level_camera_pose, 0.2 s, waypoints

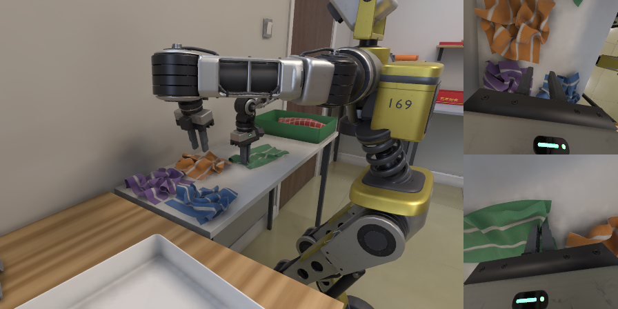R 54 399 990, 2 100 3, -68 4 -73, 6. L -96 289 834, 14 97 19, 81 0 -58, 31. Base. Camera 413, 0 35 94, 100 -1 0
R513600498502600503432504427006 L476572459514597519581500442031 B500500500

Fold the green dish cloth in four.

R514601498503600503432505427004
